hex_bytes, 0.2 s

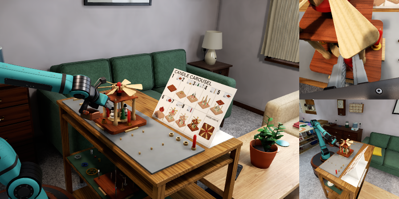R -184 536 1260, 41 65 64, 85 -1 -53, 13. Base. Camera 675, 1 36 93, 100 -4 0

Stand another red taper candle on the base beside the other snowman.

7C672C8A7800800800EE2800800800
